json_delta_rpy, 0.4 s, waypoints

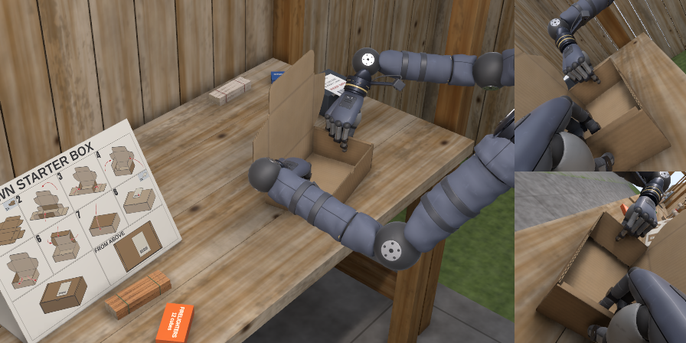R 577 -18 51, 0 10 -100, -9 99 10, 1, tips 13 32 124, 17 49 124, 6 46 62, -10 42 56, -22 42 51. L 546 220 58, 6 -32 -95, -16 93 -32, 8, tips 15 -31 123, 16 -61 124, 7 -46 62, -10 -43 57, -22 -42 52. Base. Camera -266 1485 1180, 49 -65 -58, -80 -60 1

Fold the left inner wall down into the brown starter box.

{"right": {"position": {"x": -1.2, "y": 0.9, "z": -13.4}, "rotation": {"roll": 0.1, "pitch": 0.9, "yaw": 0.2}, "grip": 0.00, "thumb": {"thumb_x": 5.9, "thumb_y": 34.2, "thumb_z": -15.4}, "index": {"index_x": 5.9, "index_y": -26.7, "index_z": -16.9}, "middle": {"middle_x": 0.0, "middle_y": -1.0, "middle_z": 0.4}, "ring": {"ring_x": -0.5, "ring_y": -0.5, "ring_z": 0.5}, "little": {"little_x": 0.6, "little_y": -0.8, "little_z": 0.6}}, "left": {"position": {"x": 2.4, "y": -1.7, "z": -23.1}, "rotation": {"roll": 5.9, "pitch": 1.7, "yaw": 0.3}, "grip": 0.10, "thumb": {"thumb_x": -0.2, "thumb_y": 1.8, "thumb_z": 1.4}, "index": {"index_x": -0.7, "index_y": -3.0, "index_z": 0.3}, "middle": {"middle_x": 0.1, "middle_y": 1.3, "middle_z": 5.8}, "ring": {"ring_x": -0.4, "ring_y": 0.9, "ring_z": 3.4}, "little": {"little_x": 0.9, "little_y": 0.9, "little_z": 2.2}}}
